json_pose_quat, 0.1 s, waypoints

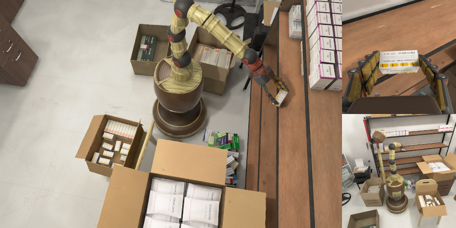R 612 -298 1143, 73 -39 -56, -46 -89 1, 80. Base. Camera 212 -1007 2323, -12 39 -91, 98 18 -5
{"arm": {"position": [0.612, -0.298, 1.143], "rotation": [0.116, 0.858, -0.209, 0.454], "gripper": 0.080}, "base": [0.000, 0.000, 0.000]}

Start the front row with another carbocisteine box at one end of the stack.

{"arm": {"position": [0.638, -0.183, 1.152], "rotation": [0.069, 0.874, -0.129, 0.464], "gripper": 0.077}, "base": [0.000, 0.000, -0.001]}
